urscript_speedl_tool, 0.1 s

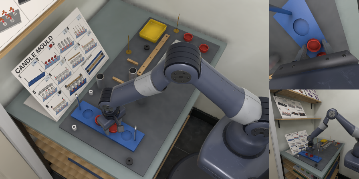R -79 1129 566, 0 100 0, -72 0 -69, 55. Base. Camera 1166, 1 83 56, 100 -1 0

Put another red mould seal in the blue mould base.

speedl(in_tool([0.000, -0.010, -0.020, 0.00, 0.00, 0.00]), a=5)
rq_move(127)
set_base([0.000, 0.000, 0.00])
